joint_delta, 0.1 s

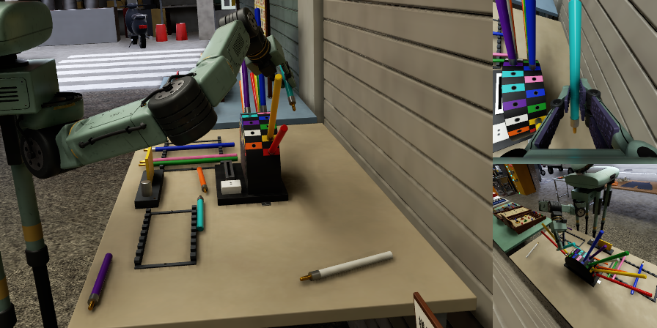R joints 42 105 -66 110 -89 58 -5, 753 262 1108, 51 61 -61, 86 -30 42, 14. Torso joints 619. Base. Camera 536 -1195 1351, 7 95 -30, 100 -9 -4

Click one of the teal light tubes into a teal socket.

R497459497592356397728486 B500500500
